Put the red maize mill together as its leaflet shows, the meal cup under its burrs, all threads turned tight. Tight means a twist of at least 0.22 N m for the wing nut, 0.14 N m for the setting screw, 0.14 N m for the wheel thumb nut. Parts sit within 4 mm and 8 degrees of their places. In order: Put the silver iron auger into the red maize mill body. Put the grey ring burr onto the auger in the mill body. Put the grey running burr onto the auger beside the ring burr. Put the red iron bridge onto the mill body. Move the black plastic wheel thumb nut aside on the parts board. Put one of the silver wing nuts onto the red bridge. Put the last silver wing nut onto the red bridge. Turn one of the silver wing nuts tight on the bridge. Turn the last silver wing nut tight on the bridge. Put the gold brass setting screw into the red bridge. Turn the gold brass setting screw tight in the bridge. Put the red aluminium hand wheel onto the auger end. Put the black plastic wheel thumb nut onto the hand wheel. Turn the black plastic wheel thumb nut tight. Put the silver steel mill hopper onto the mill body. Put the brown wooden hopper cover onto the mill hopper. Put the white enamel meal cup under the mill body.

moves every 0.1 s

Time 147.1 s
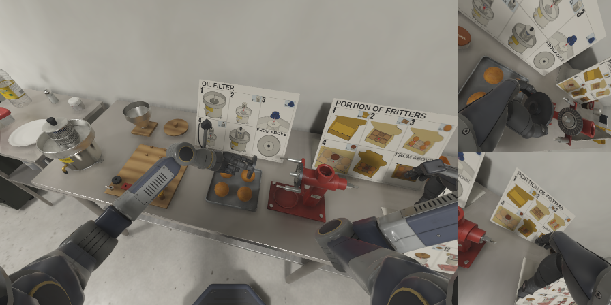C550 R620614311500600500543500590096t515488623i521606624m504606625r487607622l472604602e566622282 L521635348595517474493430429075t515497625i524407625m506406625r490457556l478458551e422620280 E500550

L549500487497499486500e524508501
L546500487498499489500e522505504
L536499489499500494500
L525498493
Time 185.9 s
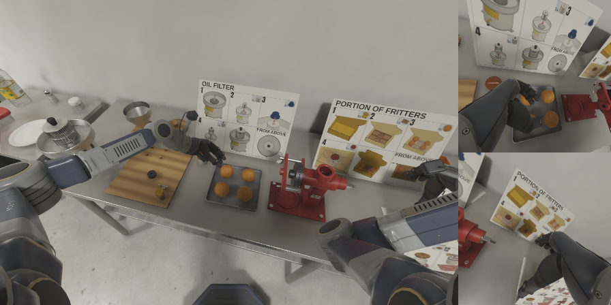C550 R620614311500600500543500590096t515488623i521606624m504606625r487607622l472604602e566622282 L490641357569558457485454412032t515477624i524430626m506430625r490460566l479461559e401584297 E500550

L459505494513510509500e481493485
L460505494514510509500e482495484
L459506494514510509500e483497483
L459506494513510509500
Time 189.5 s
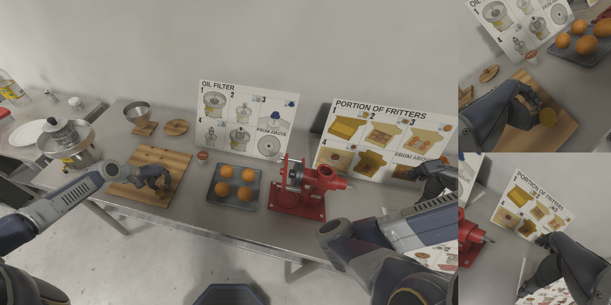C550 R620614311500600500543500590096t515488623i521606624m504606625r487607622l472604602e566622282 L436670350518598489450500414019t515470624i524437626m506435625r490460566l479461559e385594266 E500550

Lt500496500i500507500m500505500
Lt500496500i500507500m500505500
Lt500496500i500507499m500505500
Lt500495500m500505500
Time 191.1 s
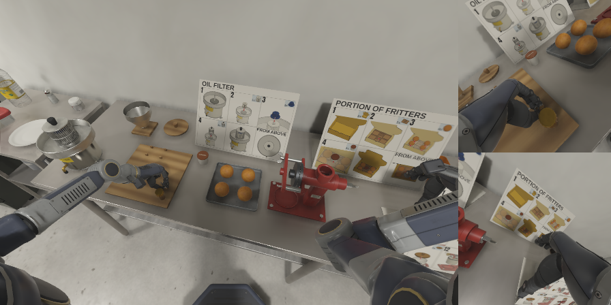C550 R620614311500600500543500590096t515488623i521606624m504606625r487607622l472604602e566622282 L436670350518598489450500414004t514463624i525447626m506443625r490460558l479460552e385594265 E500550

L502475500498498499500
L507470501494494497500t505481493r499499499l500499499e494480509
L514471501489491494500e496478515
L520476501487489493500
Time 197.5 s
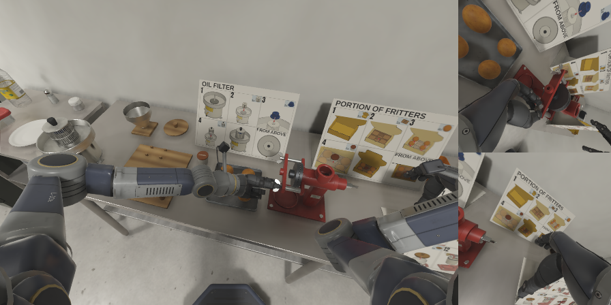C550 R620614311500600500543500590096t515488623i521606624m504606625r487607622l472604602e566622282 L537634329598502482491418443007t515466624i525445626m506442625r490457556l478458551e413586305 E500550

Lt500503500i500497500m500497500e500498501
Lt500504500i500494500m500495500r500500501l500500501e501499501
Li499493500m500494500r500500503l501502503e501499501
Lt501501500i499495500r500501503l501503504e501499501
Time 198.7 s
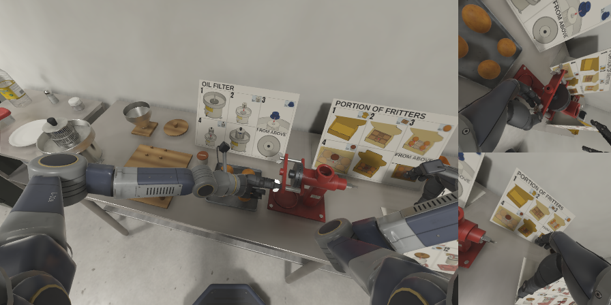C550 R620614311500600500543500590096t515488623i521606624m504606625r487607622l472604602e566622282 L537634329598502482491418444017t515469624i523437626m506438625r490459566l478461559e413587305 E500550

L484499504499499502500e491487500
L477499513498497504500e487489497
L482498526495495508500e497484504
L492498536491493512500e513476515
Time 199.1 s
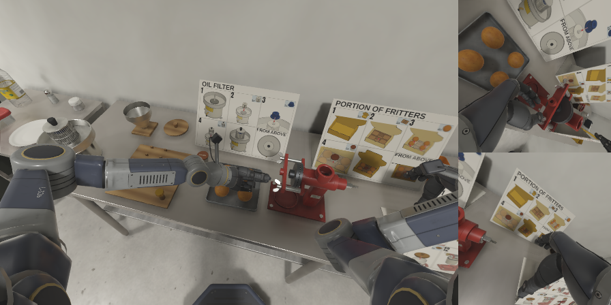C550 R620614311500600500543500590096t515488623i521606624m504606625r487607622l472604602e566622282 L530634336599508486499415447017t515469624i523437626m506438625r490459566l478461559e411580305 E500550

L504498540490492514500e525475520
L511498538491493513500e533480520
L513497529493494510500
L510497519495496507500
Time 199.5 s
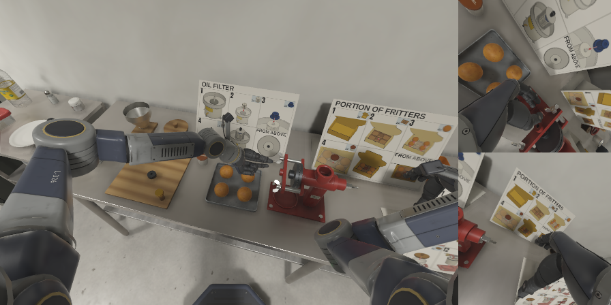C550 R619615311500600500543500590096t515488623i521606624m504606625r487607622l472604602e565622281 L533635353596526494522411461017t515469624i523437626m506438625r490459566l478461559e422572313 E500550

L505498508
L500499501500499501500
hold
hold
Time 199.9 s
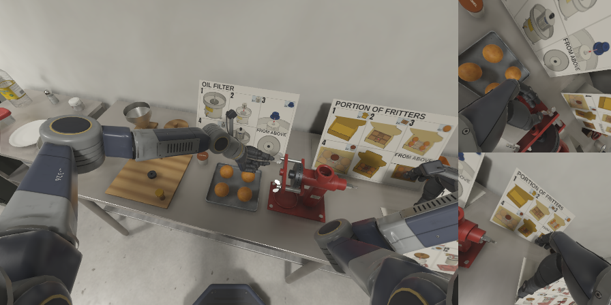C550 R620614311500600500543500590096t515488623i521606624m504606625r487607622l472604602e566622282 L534634355596528495524411462017t515469624i523437626m506438625r490459566l478461559e426570314 E500550

Lt501499500i500499500
Lt519492499i502487501m500491503r500500502l501500501
Lt541474489i503455496m500473506r499498524l501501509
Lt547457473i503434481m500433494r495464551l495488534
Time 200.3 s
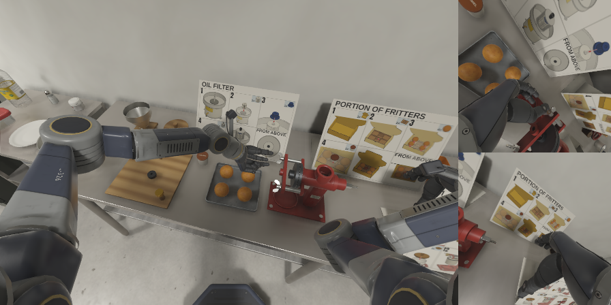C550 R620614311500600500543500590096t515488623i521606624m504606625r487607622l472604602e565622282 L534634355596528495524411462027t548453620i526405626m506417631r490460583l479462566e426570314 E500550

Lt528447460i501440472m498424476r493411537l485449542
L499499499t497450459i500468479m498450477r494407507l481424519
Lt490470475i499489490r497437479l486433490
Lt495489489i499497496m500493494r500485491l495474489
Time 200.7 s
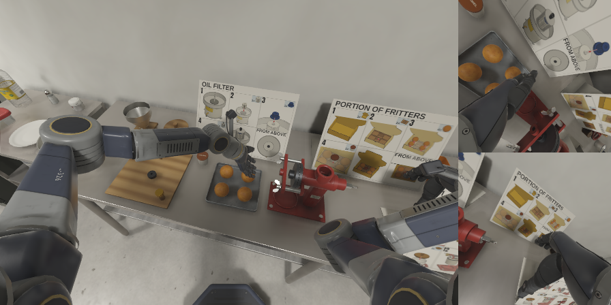C550 R620614311500600500543500590096t515488623i521606624m504606625r487607622l472604602e565622282 L534634355596528495524411462027t559398575i526360601m505353608r483361603l460384592e426570314 E500550

Lt498502502i495512511m499508506l499493494
Lt496517511i491544526m499555519r502531516l501511507
Lt486531514i492576525m500595495r505578504l508546511
Lt475541506i497577510m502585461r506587470l516573487
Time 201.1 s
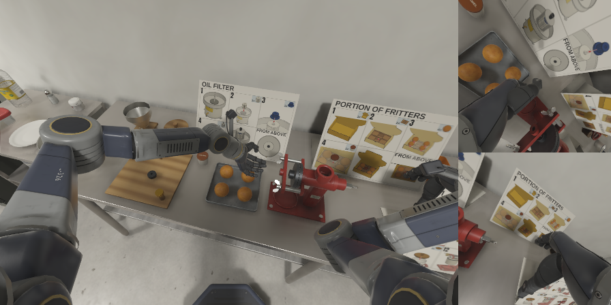C550 R620614311500600500543500590096t515488623i521606624m504606625r487607622l472604602e565622282 L534634355596528495524411462000t549420588i516419629m503433616r487424617l464418604e426570314 E500550

Lt470541497i500547498m503544453r505558448l515559463
Lt478528493l513525460
Lt489513495i500504499l504504479
Lt495504498i500502500m500500495r500500495l501500493
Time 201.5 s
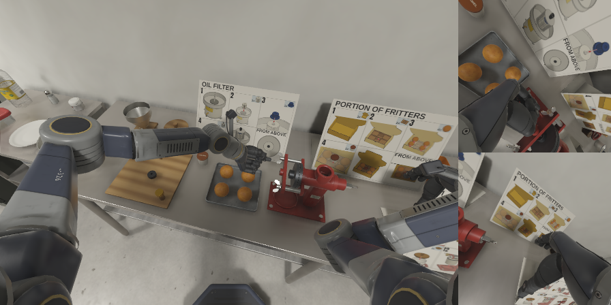C550 R620614311500600500543500590096t515488623i521606624m504606625r487607622l472604602e565622282 L534634355596528495524411462000t523454582i517450625m506457577r490460568l478461561e426570314 E500550

L502497498t498502498
L509491497l500500499
L515487496
L518491494
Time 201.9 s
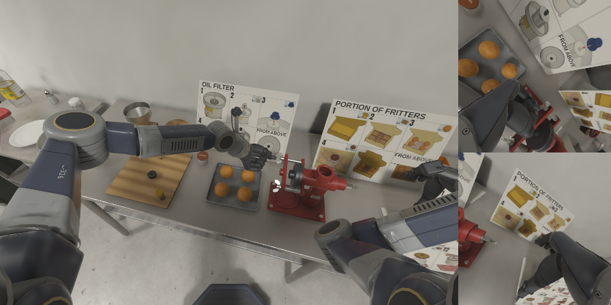C550 R620614311500600500543500590096t515488623i521606624m504606625r487607622l472604602e566622282 L538631354596528495524411462000t521456580i517452625m506456574r490460566l478461560e429568315 E500550

L516499494
L508508494
L500514495e503505500
L498516500
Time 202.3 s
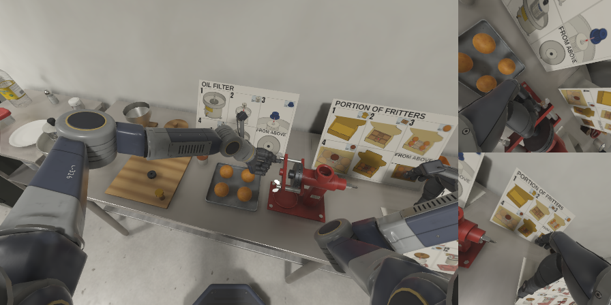C550 R620614311500600500543500590096t515488623i521606624m504606625r487607622l472604602e565622282 L542635352596528495524411462000t521456580i518455623m506456574r490460566l478461560e432569316 E500550

L500514505
L502511511i499495502
L504505515
L504497516i499494502
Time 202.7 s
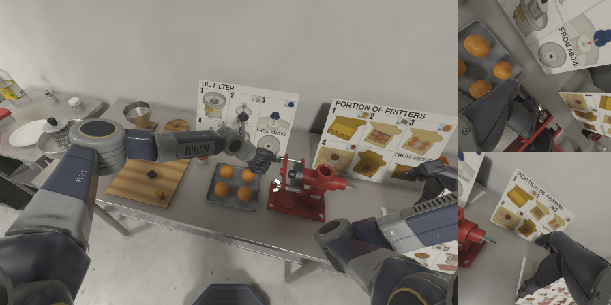C550 R620614311500600500543500590096t515488623i521606624m504606625r487607622l472604602e566622282 L544639356596528495524411462000t521456580i517454624m506456574r490460566l478461560e435574316 E500550

L503490514
L501484508
L500481501
L498482494e497487502
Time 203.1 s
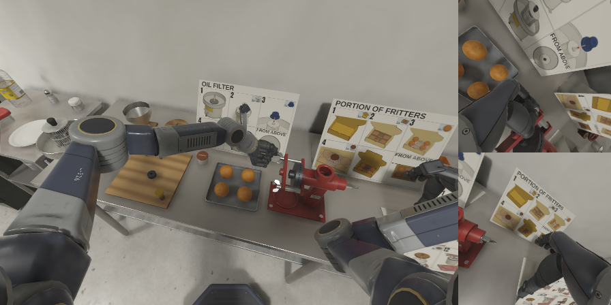C550 R620614311500600500543500590096t515488623i521606624m504606625r487607622l472604602e565622282 L545632360596528495524411462000t521456580i516447626m506456574r490460566l478461560e436573316 E500550

L496486488i500502499e493485501
L495492484
L495499482i501504499
L495507483i500502500
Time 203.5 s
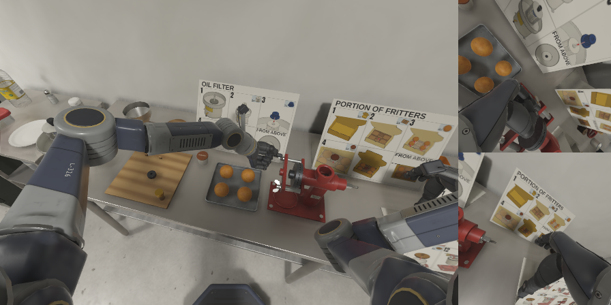C550 R620614311500600500543500590096t515488623i521606624m504606625r487607622l472604602e565622282 L543630355596528496524411462000t521456580i517452625m506456574r490460566l478461560e433567316 E500550

L496513486i500501500
L498517492
L500518500
L502515508
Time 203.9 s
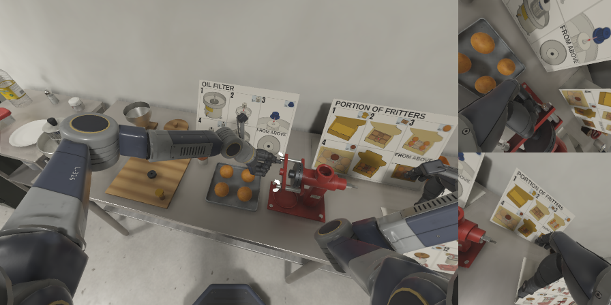C550 R620614311500600500543500590096t515488623i521606624m504606625r487607622l472604602e566622282 L543637353596528495524411462000t521456580i518456623m506456574r490460566l478461560e433571316 E500550

L503510513
L503502516
L503496515i499496501
Li499496501
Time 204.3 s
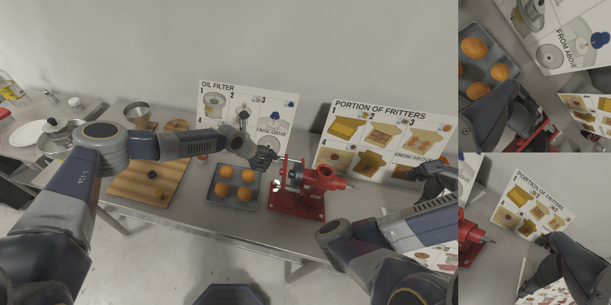C550 R620614311500600500543500590096t515488623i521606624m504606625r487607622l472604602e565622282 L545638359596528495524411462000t521456580i517453624m506456574r490460566l478461560e436575316 E500550

L500497502i499496501
hold
L499498500i499495501
L499496501e502496501
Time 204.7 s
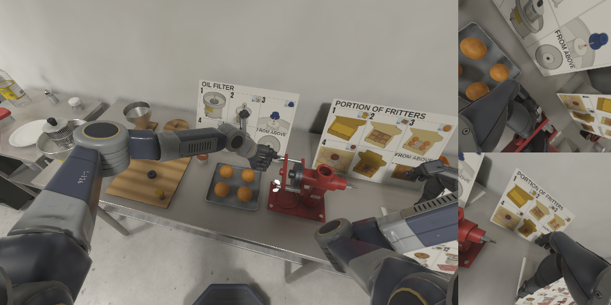C550 R620614311500600500543500590096t515488623i521606624m504606625r487607622l472604602e566622282 L545638359596528495524411462000t521456580i517452625m506456574r490460566l478461560e437575316 E500550

L500490503
L501485503i499496501
L500483498
L498484492
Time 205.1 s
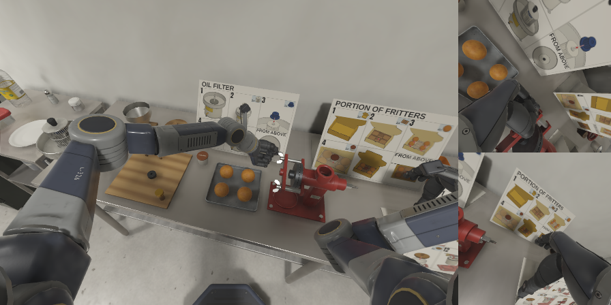C550 R620614311500600500543500590096t515488623i521606624m504606625r487607622l472604602e565622281 L545632359596528495524411462000t521456580i517448626m506456574r490460566l478461560e436572316 E500550

L496488486
L495494482i500501500
L495502481
L495509483i500502499e497497500
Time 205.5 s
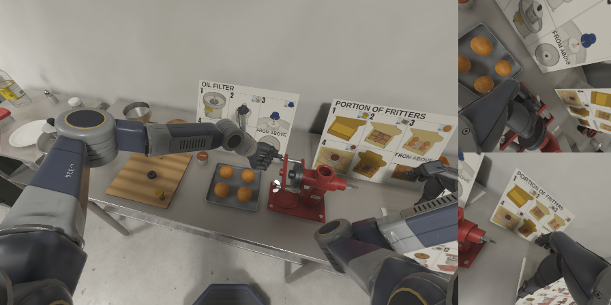C550 R620614311500600500543500590096t515488623i521606624m504606625r487607622l472604602e565622281 L543631354596528496524411462000t521456580i517451625m506456574r490460566l478461560e433568316 E500550

L497515487i500502499e501503500
L499518495i500501500
L501517503
L502514509i500498501
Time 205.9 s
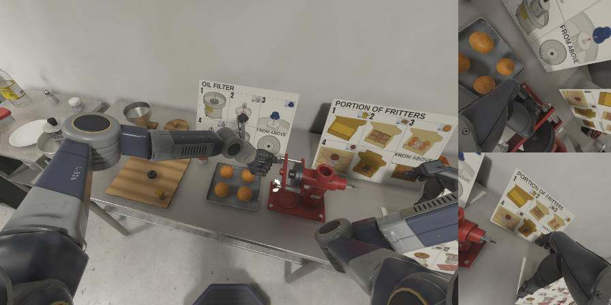C550 R620614311500600500543500590096t515488623i521606624m504606625r487607622l472604602e566622282 L543636353596528495524411462000t521456580i518458622m506456574r490460566l478461560e434571317 E500550

L503508514i499496502
L503500516i499494502
L503492515i499493502
L502486512
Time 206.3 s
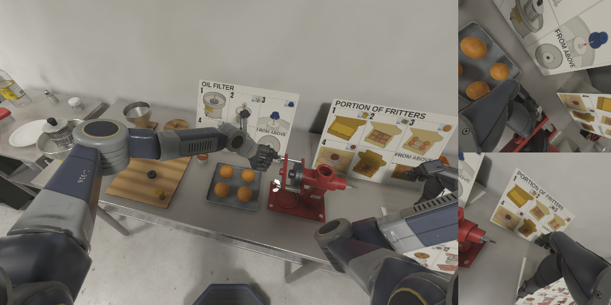C550 R620614311500600500543500590096t515488623i521606624m504606625r487607622l472604602e565622282 L545637359596528495524411462000t521456580i517452625m506456574r490460566l478461560e437574316 E500550

L500482505i499495502
L499482497
L497484489i500499500e496485502
L496489485i500501500
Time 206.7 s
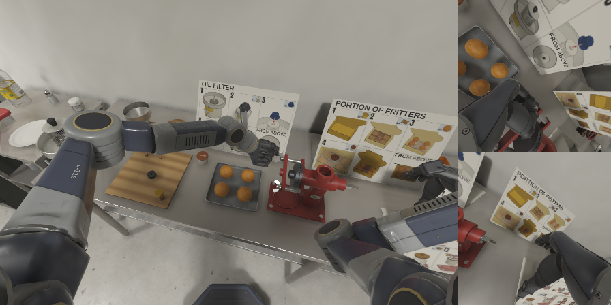C550 R620614311500600500543500590096t515488623i521606624m504606625r487607622l472604602e565622281 L545630358596528495524411462000t521456580i516444627m506456574r490460566l478461560e435570316 E500550

L495497482i500503499
L495504481i500504499
L496511481i500504499
L497514486i500503499
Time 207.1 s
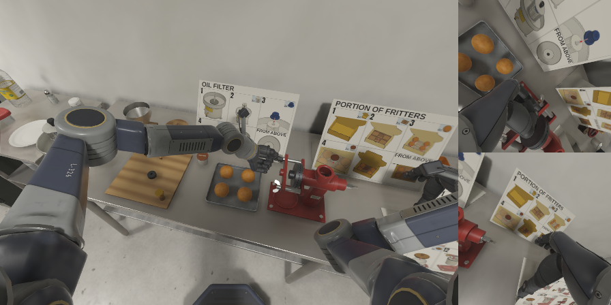C550 R620614311500600500543500590096t515488623i521606624m504606625r487607622l472604602e565622281 L543632352596528495524411462000t521456580i517452625m506456574r490460566l478461560e433567316 E500550

L498517494i500503499
L500516499
L500510500i499500500
Li499496502
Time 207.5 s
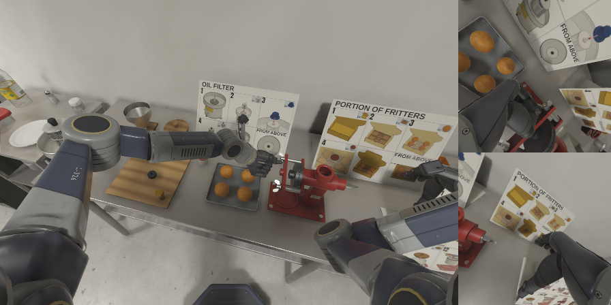C550 R620615311500600500543500590096t515488623i521606624m504606625r487607622l472604602e565622282 L543637352596528495524411462000t521456580i519460621m506456574r490460566l478461560e434571316 E500550

hold
Li499494502
Li498493503
L500504501i498492503
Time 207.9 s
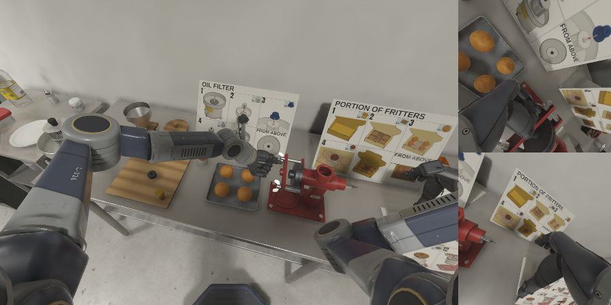C550 R620615311500600500543500590096t515488623i521606624m504606625r487607622l472604602e565622282 L544636352596528495524411462000t521457581i518459622m506456574r490460566l478461560e434571317 E500550

L500507503i498492503
L501508505i498490503
L502507507i498489503e506506500
L501504509e507504501
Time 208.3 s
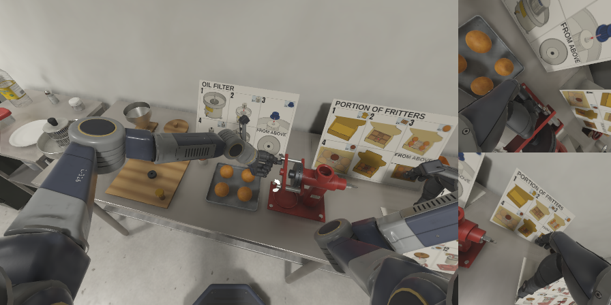C550 R620614312500600500543500590096t515488623i521606624m504606625r487607622l472604602e566622282 L544639354596528495524411462000t521457580i518457623m506456574r490460566l478461560e435573317 E500550

L501500510i497487504
L502498512i497486504
L502498514i498489503
L502498513i497488503
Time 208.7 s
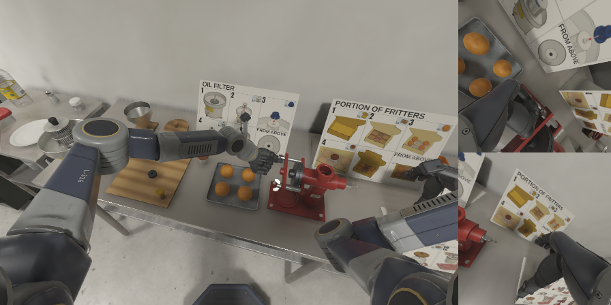C550 R620614312500600500543500590096t515488623i521606624m504606625r487607622l472604602e566622283 L545638356596528494524411462000t521456580i517454624m506456574r490460566l478461560e437574318 E500550

hold
Li497488503
Li497487503
hold
L498500507
L493503499
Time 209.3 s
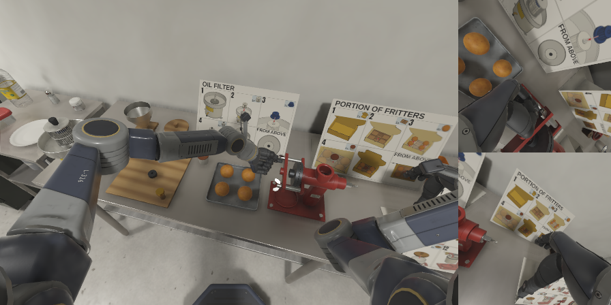C550 R620614312500600500543500590096t515488623i521606624m504606625r487607622l472604602e566622283 L545638356596528494524411462000t521456580i517452624m506456574r490460566l478461560e437574318 E500550

L486503493
L478499488i498491502
L475493478i500503499e474484496
L479488464i501507498e478475497
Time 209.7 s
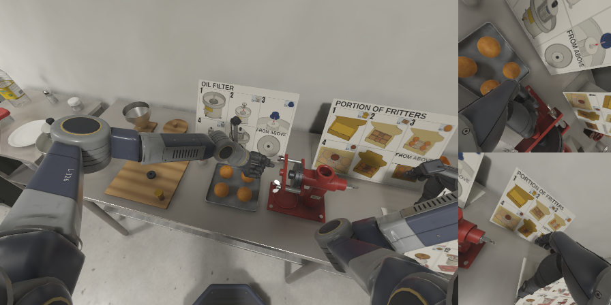C550 R619614311500600500543500590096t515488623i521606624m504606625r487607622l472604602e565622281 L537638350596528495524411462000t521456580i516443627m506456574r490460566l478461560e427570314 E500550

L484486458i501508498e485472498
L487487459e485480496
L490490465i500502499e482500493
L493492475e482513492
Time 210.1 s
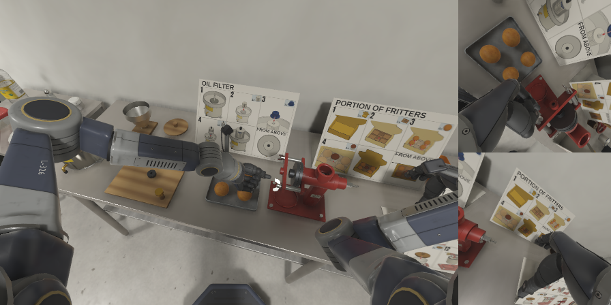C550 R620614311500600500543500590096t515488623i521606624m504606625r487607622l472604602e566622283 L531632334596528495524411462000t521456580i517452625m506456574r490460566l478461560e420562313 E500550

L495495484e488513494
Le494507497
hold
hold
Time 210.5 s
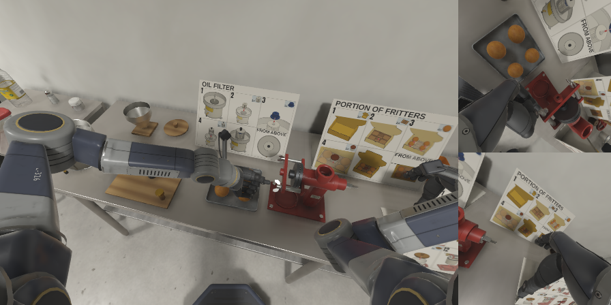C550 R620614311500600500543500590096t515488623i521606624m504606625r487607622l472604602e566622282 L530632330596528495524411462000t521456580i517452624m506456574r490460566l478461560e416566311 E500550

hold
hold
L502499490e498511498
L506498482e499520497
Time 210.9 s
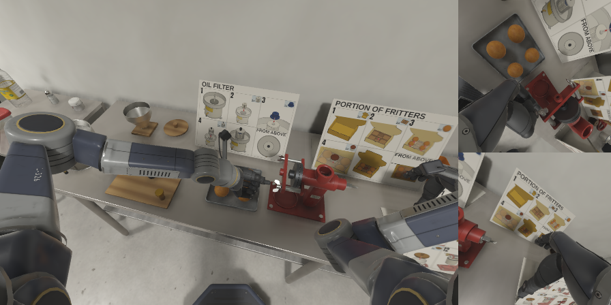C550 R620614311500600500543500590096t515488623i521606624m504606625r487607622l472604602e565622282 L530632330596528495524411462000t521456580i517452624m506456574r490460566l478461560e416568311 E500550

L511498484e502526497
L514501490e507526498
L509508494e506526496
L503514498e501528492
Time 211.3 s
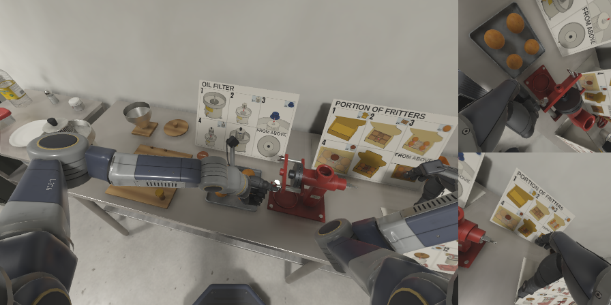C550 R620614311500600500543500590096t515488623i521606624m504606625r487607622l472604602e565622282 L535633324596528495524411462000t521456580i517452624m506456574r490460566l478461560e418579310 E500550

L500515503e499528490
L501513508i499496502e502523492
L502509513i499495502e505518494
L504503516e506514496
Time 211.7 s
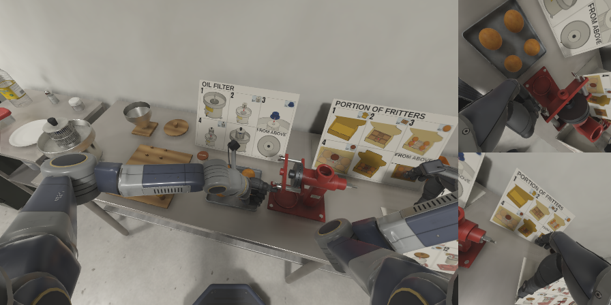C550 R620614311500600500543500590096t515488623i521606624m504606625r487607622l472604602e566622282 L536638327596528495524411462000t521456580i517452624m506456574r490460566l478461560e419589306 E500550

L504495515
L503488512i500498501
L501483506i500498501
L500482499
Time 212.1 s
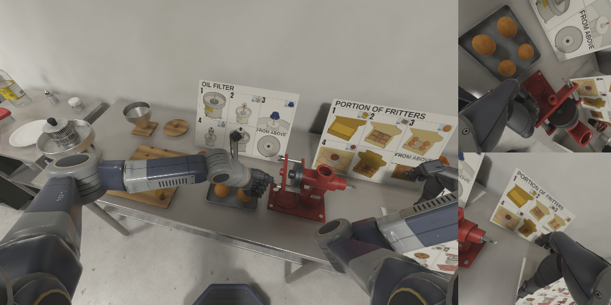C550 R620614311500600500543500590096t515488623i521606624m504606625r487607622l472604602e565622282 L537635332596528495524411462000t521456580i516446626m506456574r490460566l478461560e420589307 E500550

L498484492i500504499
L496488486i500505498
L496494482i501506498e494499498
L496501481i501506498
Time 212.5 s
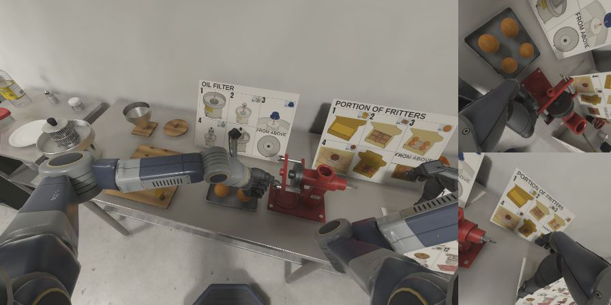C550 R620614311500600500543500590096t515488623i521606624m504606625r487607622l472604602e565622282 L536630329596528495524411462000t521456580i516447626m506456574r490460566l478461560e418588306 E500550

L496509483i501507498e496514492
L496515487i501506498e498523487
L498517494i501505498
L500517503i500500499
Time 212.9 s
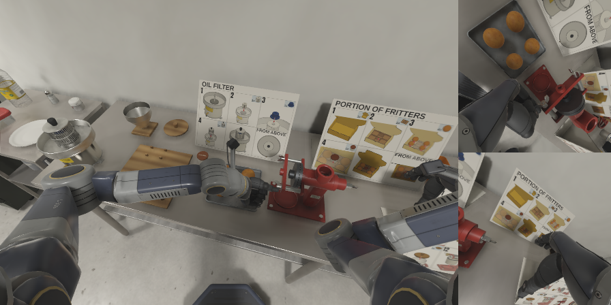C550 R620614311500600500543500590096t515488623i521606624m504606625r487607622l472604602e566622282 L535635324596528495524411462000t521456580i519460622m506456574r490460566l478461560e417595303 E500550

L502513510i499498501
L504508514i499494503
L505500516i499493503
L504494516i499495502
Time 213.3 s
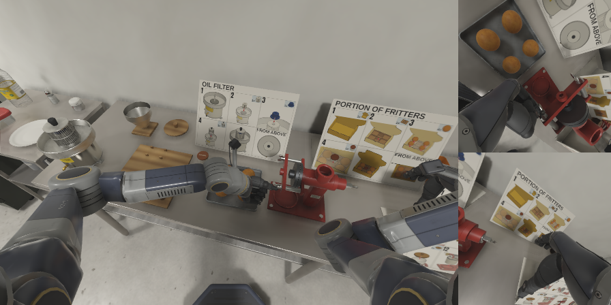C550 R620614312500600500543500590096t515488623i521606624m504606625r487607622l472604602e566622282 L537639329596528495524411462000t521456580i518457623m506456574r490460566l478461560e420595304 E500550

L503494511i499496501
Li499500500
hold
L499498499i500502499
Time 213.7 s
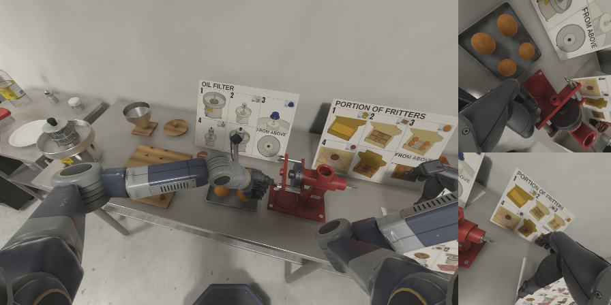C550 R620614311500600500543500590096t515488623i521606624m504606625r487607622l472604602e565622282 L537637331596528495524411462000t521456580i517452625m506456574r490460566l478461560e420594304 E500550

L499497499
L500491501e500493504
L500485502i500504499e500489506
L499483497
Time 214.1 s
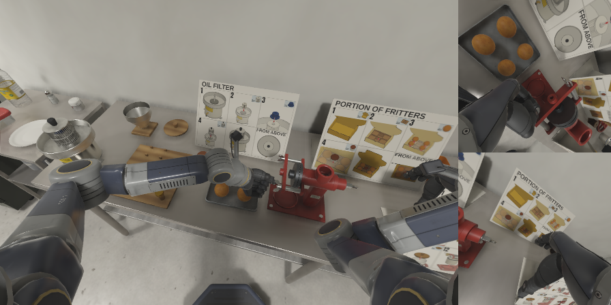C550 R620614311500600500543500590096t515488623i521606624m504606625r487607622l472604602e565622282 L537634332596528495524411462000t521456580i517450625m506456574r490460566l478461560e420592305 E500550

L497484491i501508497
L496489485i501507497
L496496482
L495504482i500503499
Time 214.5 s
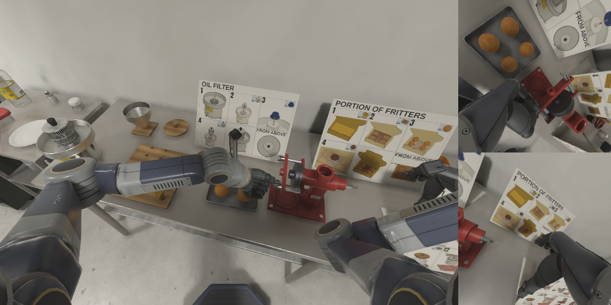C550 R620614311500600500543500590096t515488623i521606624m504606625r487607622l472604602e565622282 L537630328596528495524411462000t521456580i518456623m506456574r490460566l478461560e418592305 E500550

L496510485i500502499e496505495
L498515491e498506496
L499517497e501515492
L501515505e504519491
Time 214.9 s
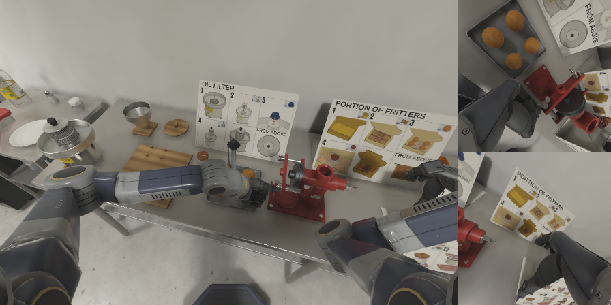C550 R620614311500600500543500590096t515488623i521606624m504606625r487607622l472604602e566622282 L536635324596528495524411462000t521456580i519461620m506456574r490460566l478461560e418596302 E500550

L502511511e506511496
L503505515
L504499517
L504491517
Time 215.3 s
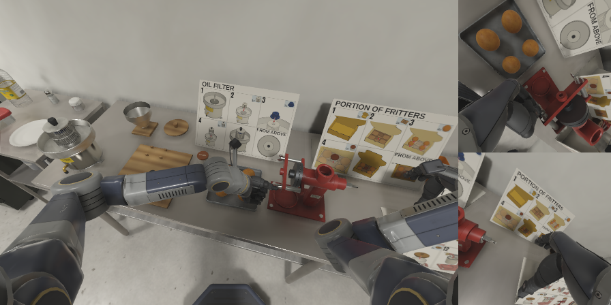C550 R620614312500600500543500590096t515488623i521606624m504606625r487607622l472604602e566622283 L537638329596528495524411462000t521456580i518458622m506456574r490460566l478461560e420598302 E500550

L504485513
L502481506i500502499
L499481497i500503499e499490505
L497484489
